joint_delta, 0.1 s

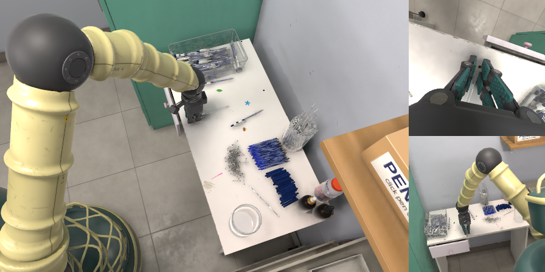R joints 140 -2 -8 109 13 -32 28, 708 -275 740, 0 0 -100, 70 71 0, 13. Torso joints 436. Camera 281 -537 1719, 35 18 -92, 46 -89 0

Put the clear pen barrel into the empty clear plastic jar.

R527498495505496478500487
